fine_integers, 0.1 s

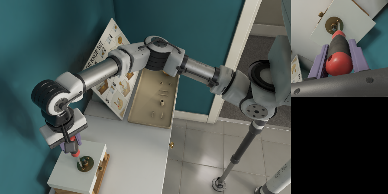R 783 243 290, 4 0 -100, 63 77 2, 33. Base. Camera 492 546 926, 13 -63 -76, -98 -19 -1
78316,24259,28963,10415,29187,166,3274,0,0,0

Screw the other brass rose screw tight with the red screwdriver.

78328,24318,28945,3227,30817,333,2390,-8,-8,-1
